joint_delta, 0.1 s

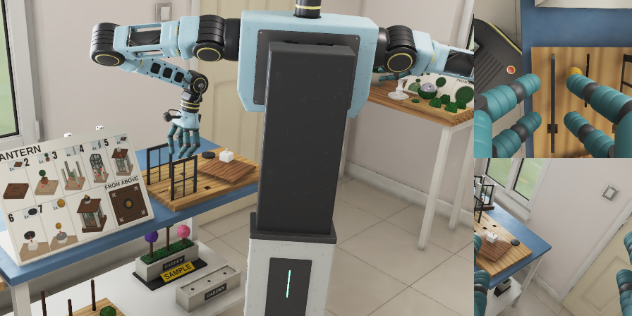R joints 27 79 -36 85 -14 70 147, 490 -314 446, 30 95 -12, 88 -22 43, 112, tips 19 -66 131, 19 66 131, -19 66 131, -19 -66 131. L joints 43 83 -83 132 -121 78 99, 256 327 181, -14 15 -98, 72 69 0, 20, tips 19 18 131, 19 -18 131, -19 -18 131, -19 18 131. Torso joints 839. Base. Camera -1341 139 879, 91 1 -41, 3 -100 5

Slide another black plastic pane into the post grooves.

L479472485463471475504499i500500500m500500500r500500500 B500500500
